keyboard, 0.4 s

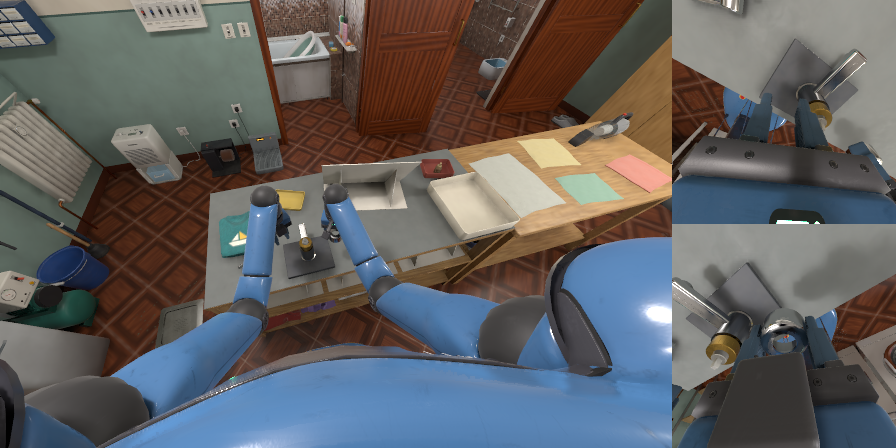R -1 742 451, 0 100 0, 99 0 -15, 54. L -202 714 420, 0 100 0, 78 0 62, 32. Base. Camera 899, 0 83 56, 100 0 0

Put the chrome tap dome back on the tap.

R> a72 r33 s12 x9 L> a71 f33 s10 q32
